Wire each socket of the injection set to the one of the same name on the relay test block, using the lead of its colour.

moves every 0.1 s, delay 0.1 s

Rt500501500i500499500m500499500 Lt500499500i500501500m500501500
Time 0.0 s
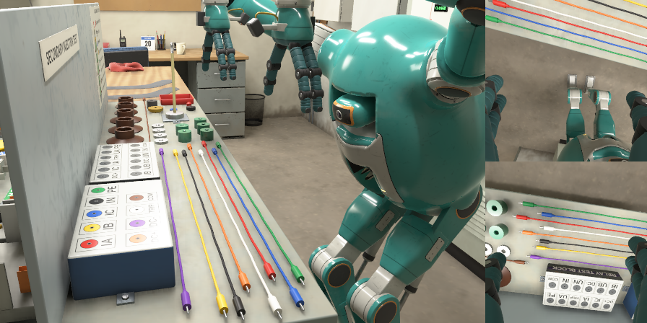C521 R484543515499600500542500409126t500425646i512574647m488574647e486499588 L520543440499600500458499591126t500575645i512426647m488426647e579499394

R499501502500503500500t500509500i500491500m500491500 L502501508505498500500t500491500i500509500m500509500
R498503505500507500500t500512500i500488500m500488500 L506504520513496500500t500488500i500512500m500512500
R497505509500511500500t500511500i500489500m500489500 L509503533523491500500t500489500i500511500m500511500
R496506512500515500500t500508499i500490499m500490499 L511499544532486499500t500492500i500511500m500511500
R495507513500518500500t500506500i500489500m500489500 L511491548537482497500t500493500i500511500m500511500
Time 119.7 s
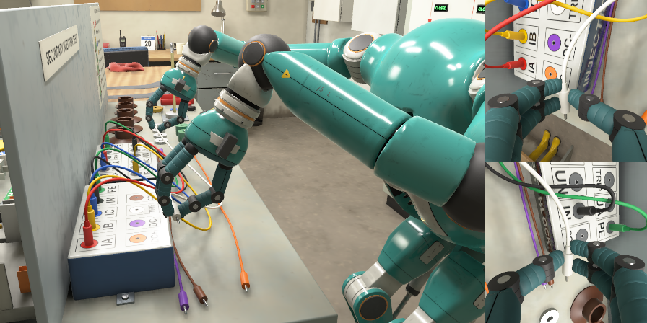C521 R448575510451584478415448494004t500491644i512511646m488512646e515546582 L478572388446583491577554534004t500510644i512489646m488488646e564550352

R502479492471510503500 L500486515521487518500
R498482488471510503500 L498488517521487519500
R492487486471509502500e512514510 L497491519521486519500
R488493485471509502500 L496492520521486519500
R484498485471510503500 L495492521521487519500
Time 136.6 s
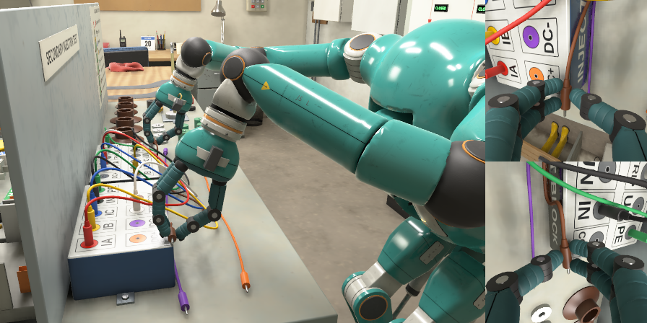C521 R446585511454589498415455472006t500488645i512511646m488511646e510548575 L477581385458589482588545515007t500512646i512489647m488488647e560551355

R501514492 L497512501
Rt500502500m500496499 Lm500505498
Lt500496499
hold
Rt500505499i500491497m500490497 Lt500493498i500506499m500507498
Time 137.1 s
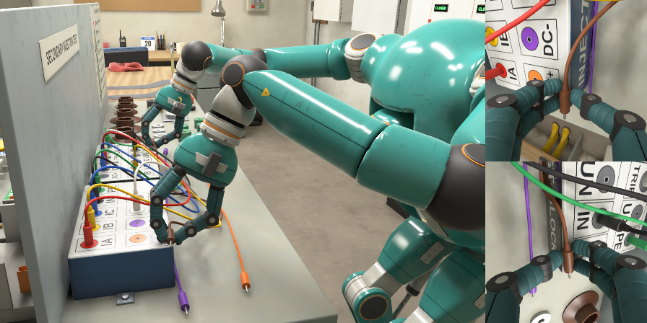C521 R445586508453588497416454473008t500489645i512513646m488514647e510549573 L476582386456588482587546515007t500512645i512489646m488487647e560552355

Rt500515493i500483493m500482493 Lt500483492i500513495m500515494
R500509499t500526486i500475488m500474488 L499508500t500473484i500522490m500524488
R500505500501500498500t500530482i500471485m500471485 L500504500t500468479i500526487m500526486
R501500500t500529482 L501499500
R503494501 L504490501501499500500t500470480
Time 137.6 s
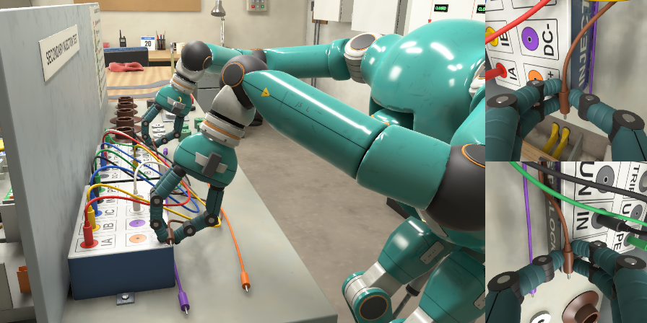C521 R445586508453588497415454473005t500490645i512512646m488513646e510549573 L476582385457588482587546515004t500510644i512489646m488488646e560552355

R504487501499501500500 L506479502503497503500
R505482502490505502500t500527484i500474487m500474487 L508474503509493509500
R506483503481510504500t500522488i500478490m500478490 L507476506514489513500
R505485504475513505500t500520489i500479490m500479490 L504482511516488515500
R504486503473514505500i500479490 L500486516516488515500e512507494
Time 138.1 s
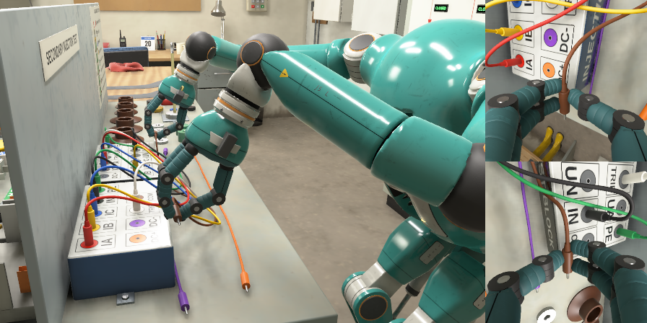C521 R447580509450586489415449486005t500490645i512512646m488512646e513548578 L478572387448585488580553530004t500509644i512489646m488488646e564550352

R504486503472515505500 L498489519516488515500
R503486503472515506500 L496491521516489516500
R502487504473514506500e524504524 L496495522516489516500
R501486503472515506500e523506521 L495495522516488515500
R500486503472515506500 L495494522516488515500
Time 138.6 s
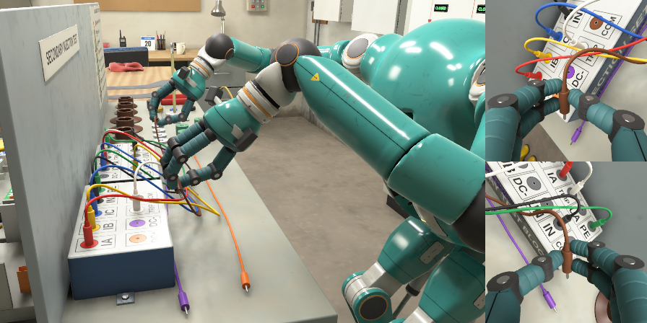C521 R449572510435567464424446536005t500489645i512511646m488512646e525550592 L477566397427569497553558561004t500509644i512489646m488488646e568557351

R498488502472514506500 L495495523516488516500
R495490500472514506500 L495495523516488516500
R491491499472515506500 L495495522516489515500
R489494498473515506500t500523488i500479490m500478490 L495495521515489515500
R489497496476513505500t500521489i500480490m500480490 L495496520514489514500
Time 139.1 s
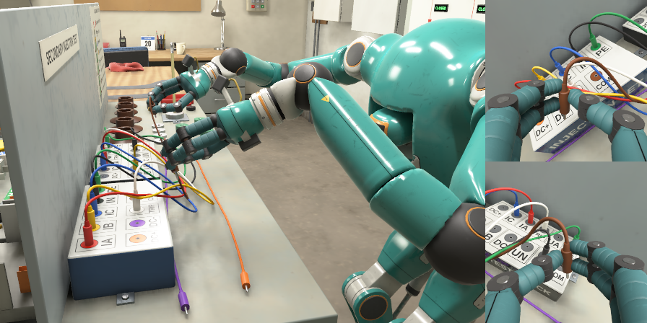C521 R446564510418537457445469577005t500489645i512511646m488512646e533565596 L474562409411546497521546586004t500509644i512489646m488488646e565572359

R490500496480511504500t500524487i500477489m500477489 L496496517512491511500e492520520
R491501497484509504500t500521489i500480490m500480490 L496497513509493509500
R493500497486508504500 L495497510508494508500
R493502496488507503500e504527477 L493499509508494508500
R492503496492504502500 L490499508509494509500
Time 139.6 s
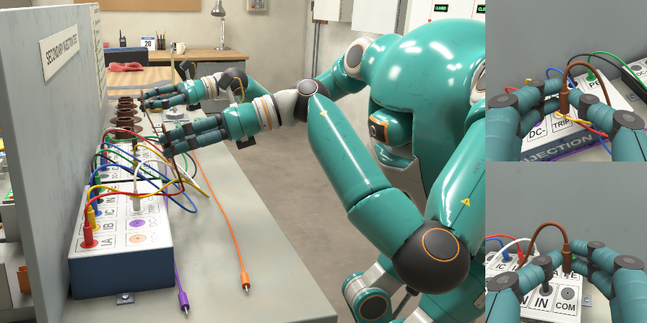C521 R441563509408516464463496593005t500489645i512511646m488512646e536588582 L471560418405529490499529596004t500509644i512489646m488488646e561583370

R491503496 L488498508509493510500
R492504497 L487498505509492510500
R493507497500501500500 L485500501510493509500e497511517
R494509498 L483502498509494508500e498508513
R495512498500500500500 L482506497507495507500e499507512
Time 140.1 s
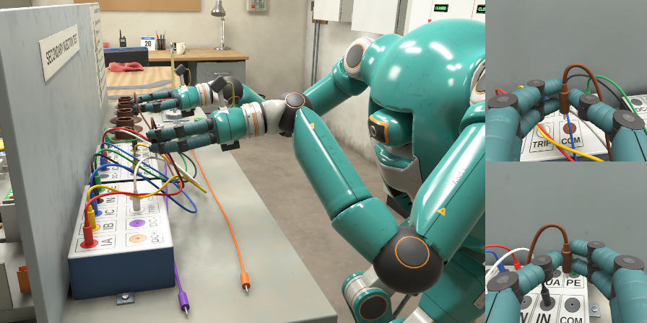C521 R437566507406511467467503594005t500489645i512511646m488512646e536593576 L464559420403515481482510598004t500509644i512489646m488488646e559590380

R497518499 L483517497504497504500e503508508
R499522500 L486527497e508510503
R500522500 L493531498e511511501
R500520500 L498529499e512511501
R500512500 L500519500
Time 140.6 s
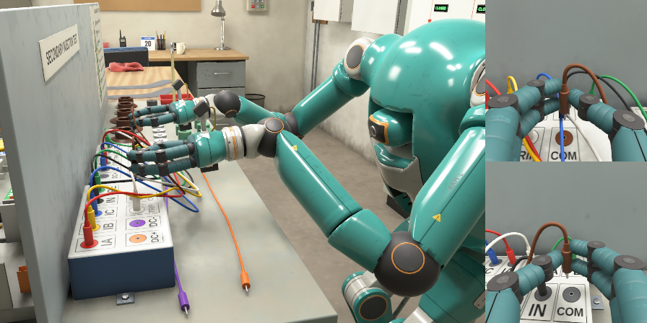C521 R435575507406511467467503594005t500489645i512511646m488512646e540597574 L457569419403510477477502597004t500509644i512489646m488488646e561595384

L500507500
hold
hold
R499503500503499500500 L500502500498500499500
R499506501506499500500 L499505501496500498500
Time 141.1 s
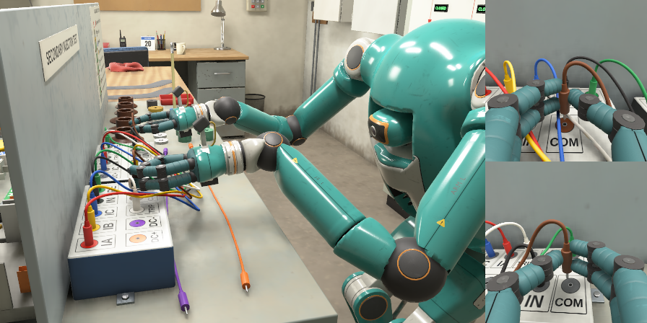C521 R435578507406511467467503594005t500489645i512511646m488511646e541599574 L457574419403510477477502597004t500509644i512489646m488488646e563597384

R499506501 L499505501
R500506501 L499505500
R500508500 L500508500
R500511500 L500511500
L500509500
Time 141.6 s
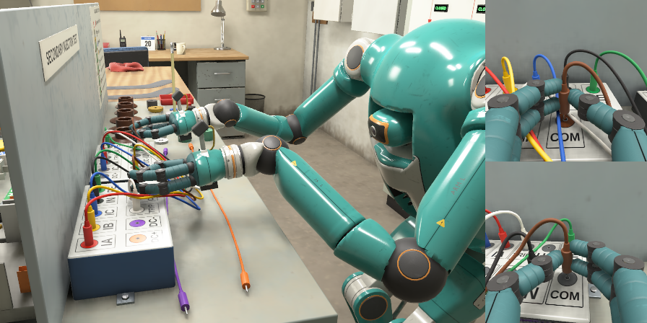C521 R435582507407513467466498594005t500489645i512511646m488511646e541598575 L457576419403511476477506597004t500509644i512489646m488488646e564597385

R500506500t500524487i500477488m500477488
Rt500527485i500475487m500475487
Rt500529482i500473485m500472485
R499506500
R500510500 L500508500
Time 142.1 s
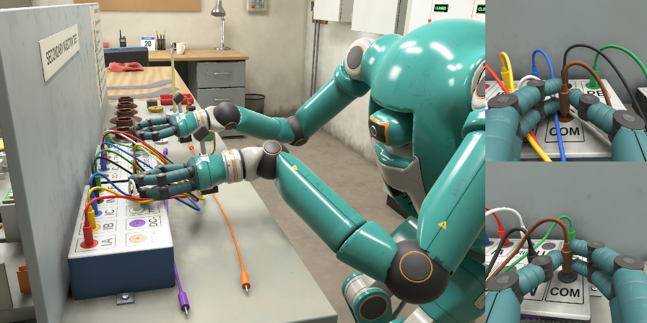C521 R435582507407512466466497594005t500489645i512511646m488511646e542599574 L457578419403511477477506597004t500509644i512489646m488488646e565598385

R500515500 L500513500
R500516500 L500516500e504502498
R499519500 L500519500500500498500e504502498
R499521500t500531480i500474487m500474487 L499520499
R499521500 L499520499
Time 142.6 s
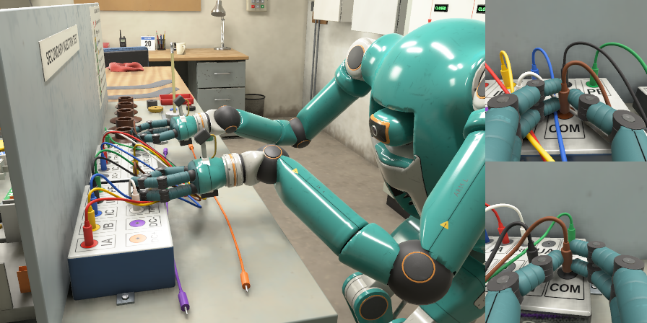C521 R435584507406510466466497594005t500489645i512511646m488511646e544601573 L457579419403508477477506597004t500509644i512489646m488488646e565598385

hold
R499516500 L499518500
R499510500e499496505 L499512500
R499503500e496494507 L499505500
R499502500e497496504 L500504500
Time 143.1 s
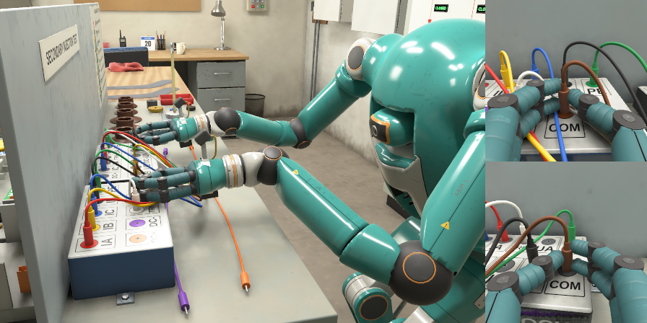C521 R435585507406511466466497594005t500490645i512512647m488512646e544601573 L457579419403508477477506597004t500509644i512489646m488488646e565599385

Re500499501
hold
L500505500
R500503500
L500507500
L500509500
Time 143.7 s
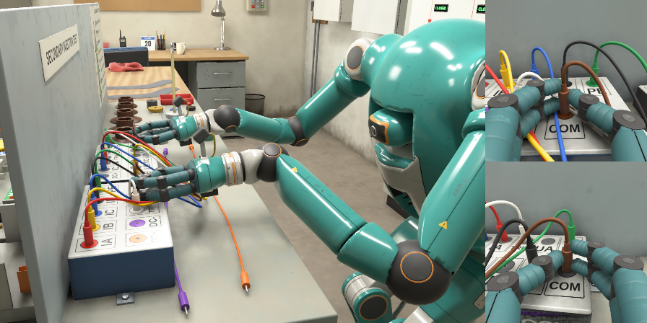C521 R435584507407513467466497594005t500490644i512511647m488512646e543600574 L457579419403510477477506597004t500509644i512489646m488488646e565598384

L500515500
L500521500
L500523499
L500524499
hold
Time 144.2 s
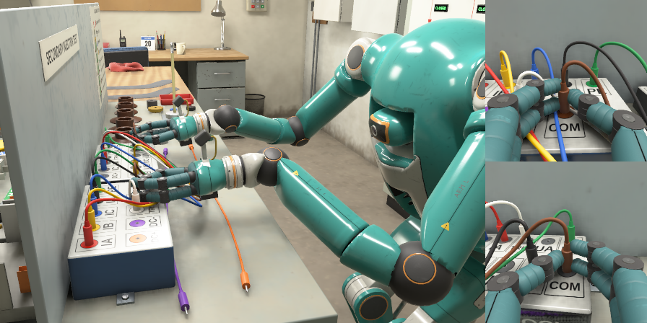C521 R435584507407513467466497594005t500490645i512511647m488512647e543600574 L457579419403507477477506597004t500509644i512489646m488488646e566599385

L500522499
L499514500
L499505500e497497497
L500504500
L500504500
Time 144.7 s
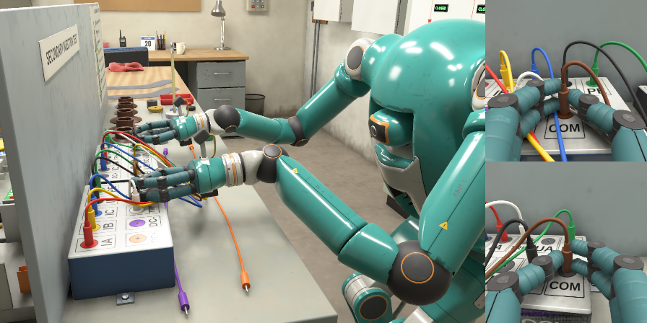C521 R435584507407513467466497594005t500490644i512511647m488512647e543600574 L457579419403510477477507597004t500509644i512489646m488488646e565599385

hold
hold
L500507500
L500510500
L500518500
L500525500
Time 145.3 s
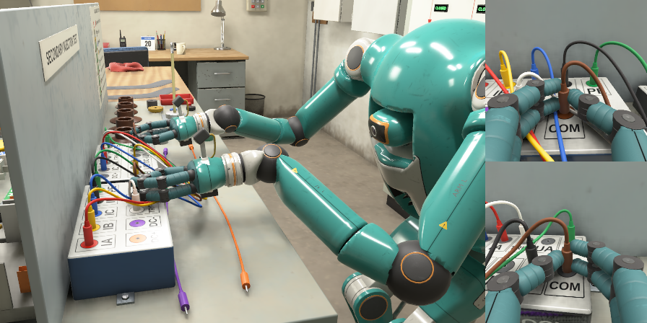C521 R435584507407513467466497594005t500490644i512511647m488512647e543600574 L457579419403509477477506597004t500509644i512489646m488488646e565598385

L500528500
L500529499
hold
L499526499
L499516500e500499498
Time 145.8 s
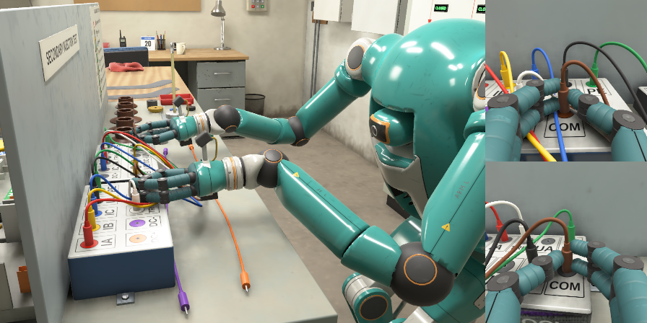C521 R435584507407513467466497594005t500490645i512511647m488512647e543600574 L457579419403506477477506597004t500509644i512488646m488488646e566600385

L499505500e497496497
L500504500
L500504500
hold
hold
L500507500
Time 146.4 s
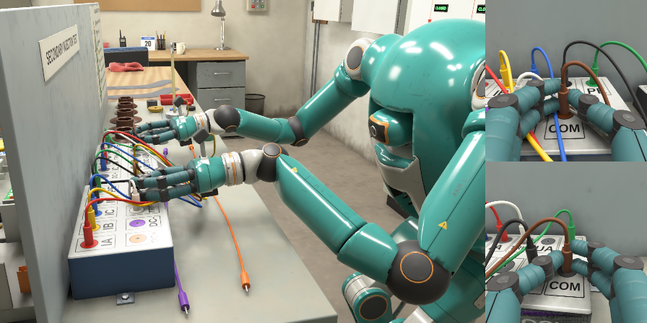C521 R435584507407513467466497594005t500490644i512511647m488512647e543600574 L457579419403510477477506597004t500509644i512489646m488488646e565598385

L500510500
L500518500
L500526500
L500529499
L500530499
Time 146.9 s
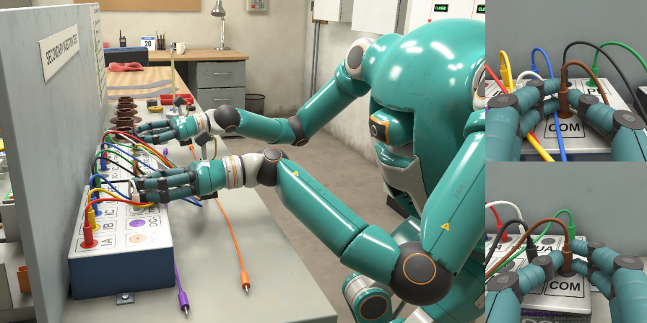C521 R435584507407513467466497594005t500490645i512511647m488512647e543599574 L457579419403507477477506597004t500509644i512488646m488488646e566599385

hold
L499527499e504503498
L499516500e499499497
L499505500e497497498
L500504500
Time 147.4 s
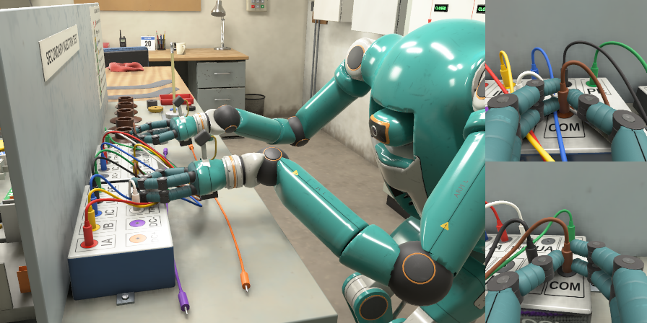C521 R435584507407513467466497594005t500490644i512511647m488512647e543600574 L457579419403508477477506597004t500509644i512488646m488487646e566599385

L500504500
hold
hold
L500500500
L500496500
L500493500
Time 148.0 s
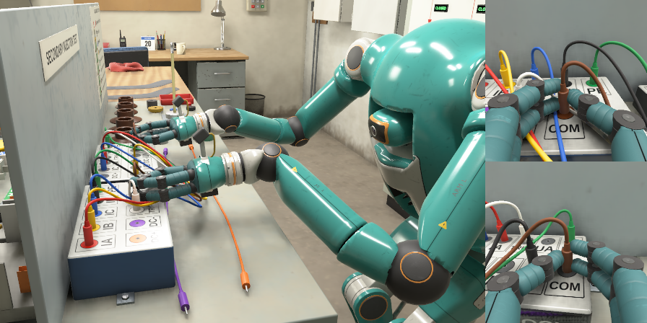C521 R435584507407513467466497594005t500490644i512511647m488512647e543600574 L457579419403511477477506597004t500509644i512489646m488487646e565598385

L500491500
L500489500
L500492500
hold
hold
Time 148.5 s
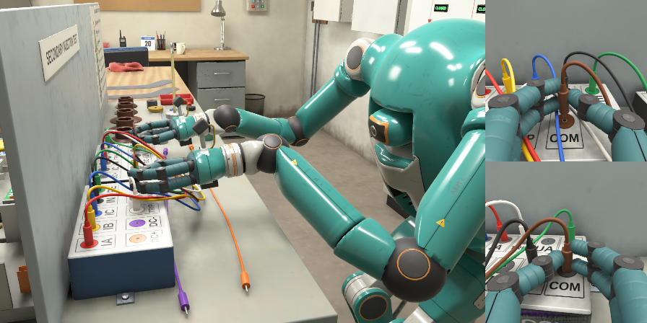C521 R435584507407513467466497594005t500490644i512511647m488512647e543600574 L457575419403511477477506597004t500509644i512489646m488487646e563597385

hold
hold
hold
hold
hold
L499502500499500499500
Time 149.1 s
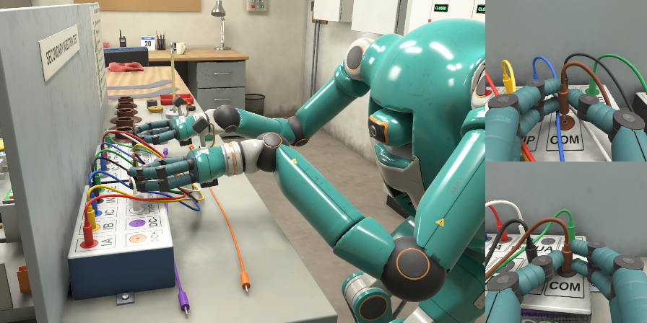C521 R435584507407513467466497594005t500490644i512511647m488512647e543600574 L457575419403511477477506597004t500509644i512489646m488487646e563597385

L499502500498500499500
L499502500
L499504500
L500508500e502501497
L500511500
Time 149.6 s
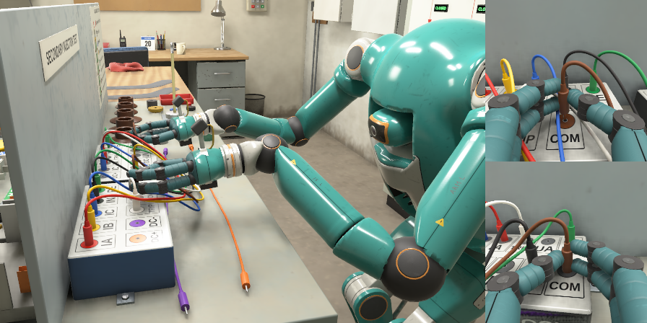C521 R435584507407513467466497594005t500490644i512511647m488512647e543600574 L456576419404512476477508597004t500509644i512489646m488487646e563597385

L500509500
hold
hold
L499508500
L499513500
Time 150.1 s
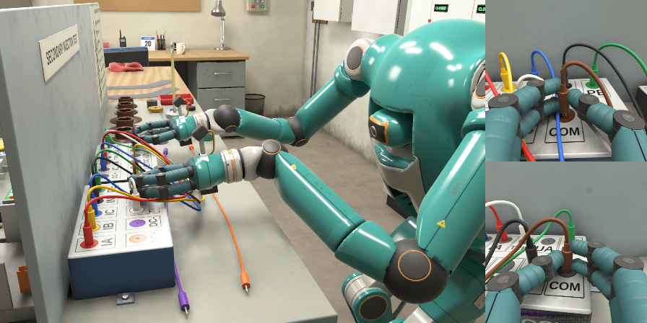C521 R435584507407513467466497594005t500490644i512511647m488512647e543600574 L456578419403511476477508597004t500509644i512489646m488487646e564598384

L500518500
L500521499
L500520499500500498500
L500521499
hold
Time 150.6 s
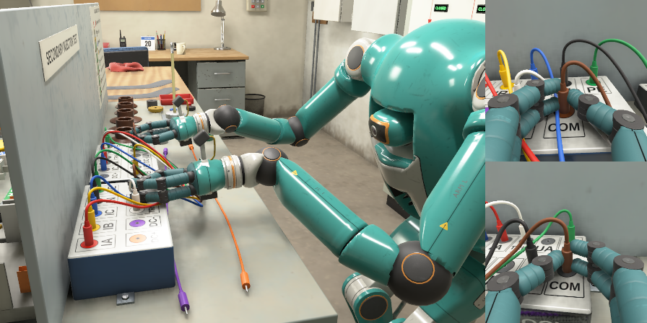C521 R435584507407513467466497594005t500490644i512511647m488512647e543600574 L456580419403508477477509597004t500509644i512488647m488487646e566599385

L500520499
L499512499e500499498
L499504499e498496497
L500503499
L500503500
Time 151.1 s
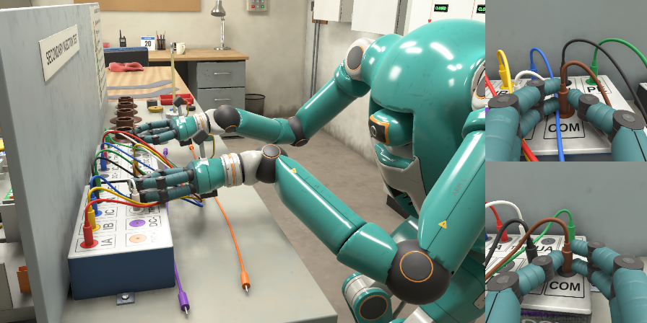C521 R435584507407513467466497594005t500490644i512511647m488512647e543600574 L456580419403511477478509597004t500509644i512489646m488487646e565598384

hold
hold
R500500500500500500500 L500500500500500500500
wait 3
Rt500519490i500484493m500483492 Lt500473483i500525487m500525487
Rt500503499i500497499m500497499 Lt500484491i500516493m500516493
Rt500499500i500501500m500501500 Lt500500499i500502498m500503498
Rt500498500i500502500m500502500 Lt500508502i500496500m500497500
Rt500497500i500503500m500503500 Lt500509502i500495500m500496500
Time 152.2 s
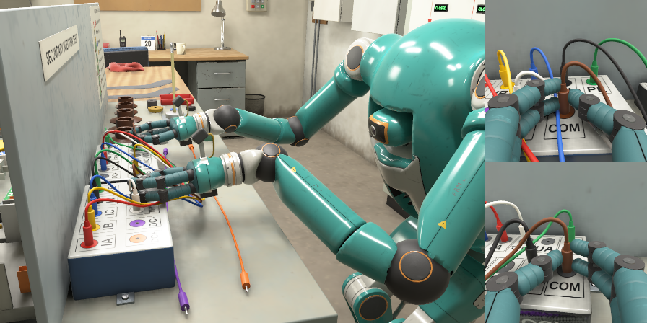C521 R435584507407513467466497594008t500488645i512513647m488513647e543600574 L456579419403511476477509597005t500510644i512488646m488487646e565598384

Lt500508502i500495501
Rm500502500 Lt500506501i500495501m500497501
hold
hold
hold
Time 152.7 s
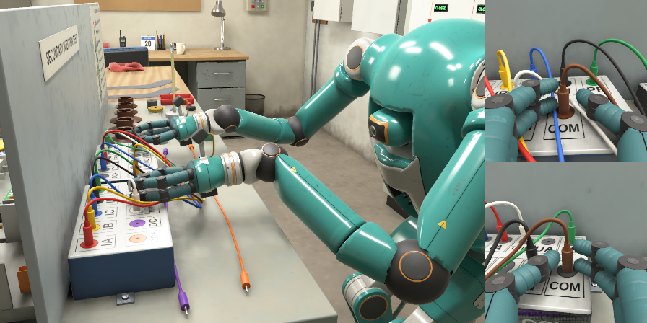C521 R435584507407513467466497594013t500485645i512516647m488516647e543600574 L456579419403511477477509597020t500520646i512483647m488483647e565598384

R502500501 L504499501t500499500i500498500m500499500
R509498503500500499500 L515494503
R515494505 L525485505499502496500i500499500
R517489506t500499500 L528472505495508489500t500498500i500502500e495482478
R515485506503497498500 L525468499492514483500m500501500e489466465
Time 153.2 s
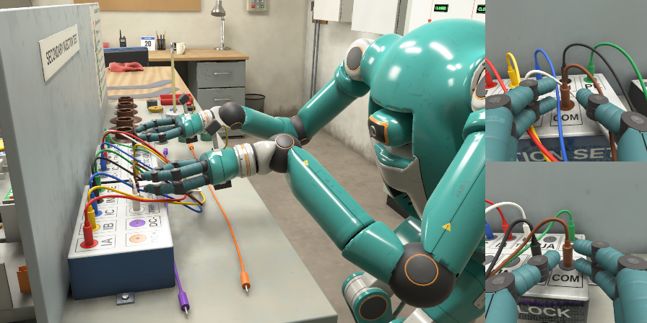C521 R440583508407513466466498594014t500485645i512516647m488516647e545600576 L464575421403515479481511597020t500519646i512482647m488482647e566598383

R512483505511490493500t500498500 L520474486490517480500e494458457
R510483504519484489500 L515484476489517479500e503456455
R509483505522482487500 L510492468489517479500e510456457
R508485507522481486500 L507498464490517479500e514457462
R508487511522481485500 L506500463490517479500
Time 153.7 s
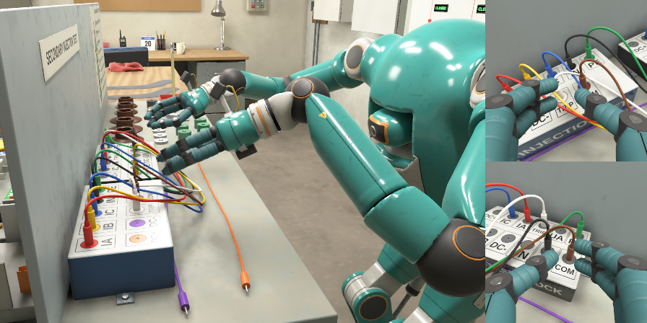C521 R446574511420539454444480580016t500483645i512516647m488516647e537572595 L473566410412548502518531593017t500518646i512484647m488483647e566577362

R506491515522482485500e490439506 L505499464490517480500
R502499517522482486500 L505500464490516479500
R500505515521481486500 L505501464490516479500
R498507514521480486500 L505503465491517479500
R498509513522480485500 L505507465491517479500
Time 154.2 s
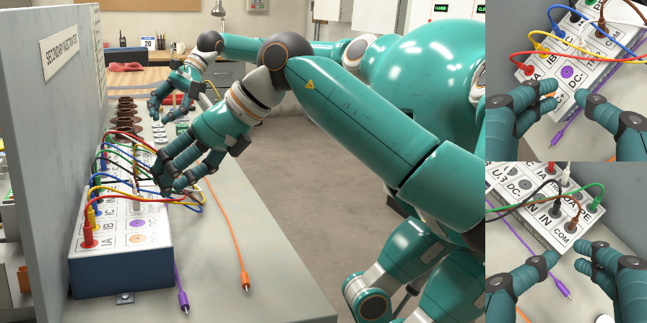C521 R448574519452575455416473546016t500483645i512516647m488516647e530544598 L476566391439578513557532575017t500518646i512484647m488483647e570557350

R498511512523480486500 L504511466490517480500
R498512511523481486500 L504514469489517480500
R498514510523481486500 L504518471489517480500
R498516507522481487500 L502523476489517480500
R498518503521482487500 L500530485489517480500
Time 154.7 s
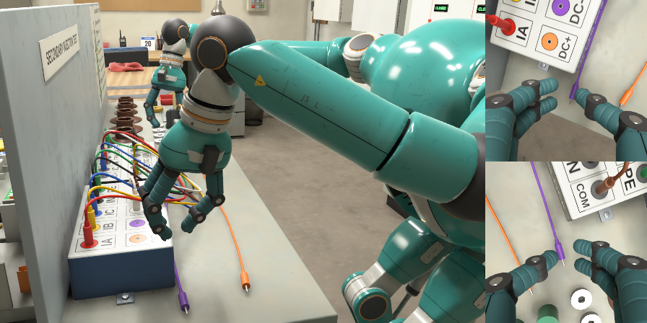C521 R448580526488597481401488503016t500483645i512516647m488516647e515543582 L479574374477597511587516547017t500518646i512484647m488483647e562548353

R499518500518485489500 L499532494490515482500
R500516499510492495500 L499531498493510488500
R500512500 L500524500496505493500
R500507501 L501512500
hold
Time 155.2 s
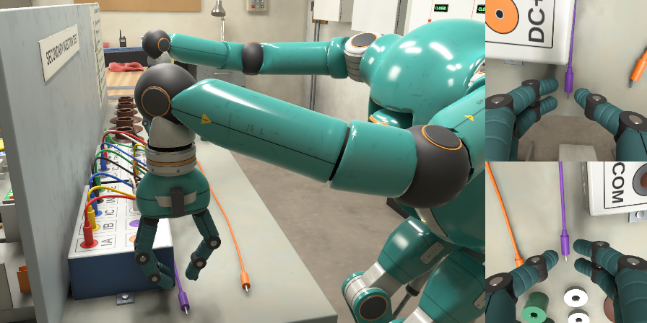C521 R448588526502600500401502485016t500483645i512516647m488516647e507544569 L480589371502600501596498528017t500518646i512484647m488483647e551548362

hold
hold
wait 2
L499499500
hold
L500499501
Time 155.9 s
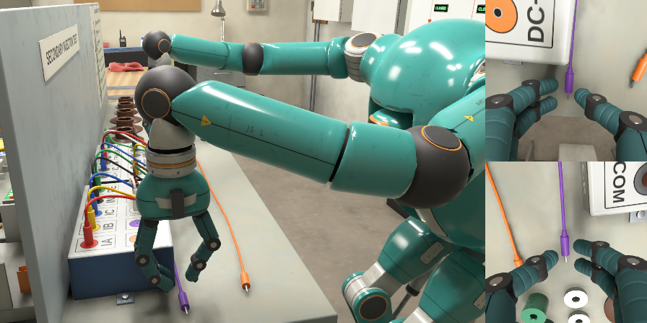C521 R448589526501600500401501485016t500483645i512516647m488516647e507544569 L480589371502600500596498528017t500518646i512484647m488483647e551548362

hold
hold
R501507500t500501500i500499499m500498499 L502508500t500498500i500502500m500502500
R502514500501500499500t500503499i500496499m500497499 L503515501t500496498i500503499m500503499
R502516499t500499500i500499500m500499500 L502516501t500499500i500501500m500502500
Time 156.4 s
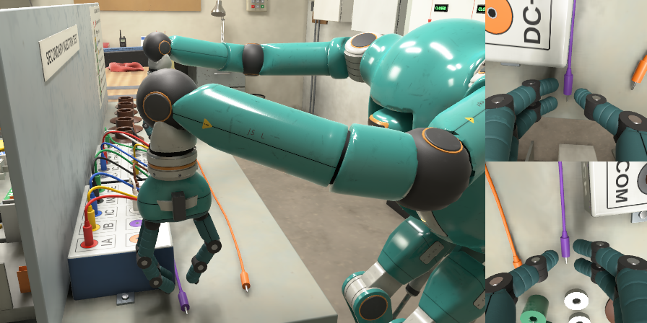C521 R448591527502600500401502485015t500483645i512515647m488516647e507545569 L480591371502600500596498528015t500517646i512484647m488484647e552549362

R501514500t500502499i500497499m500498499 L501514500
R500511500t500500501i500501500m500500501 L500512500
R500508500 L500509500
R500507500 L500506500
R500505500 L500504500
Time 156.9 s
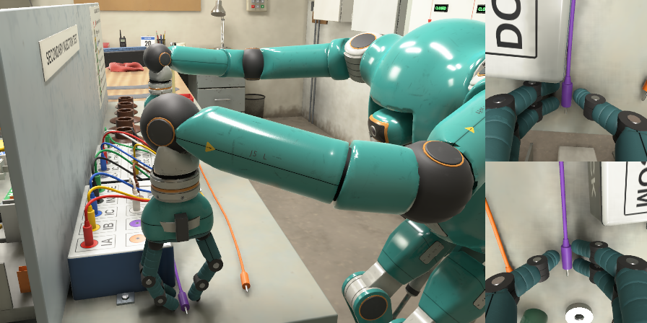C521 R449597526502600501401503485013t500484646i512514646m488515647e507548569 L481598371502600500596498528014t500516646i512485647m488485647e553552361

R500503500 L500503500
Rm500501500
hold
Rm500501500
Rt500505500i500497500m500496500 Lt500495500i500504500m500505500
Ri500496500 Lt500494500i500505500
Rt500506500 Li500505500m500506500
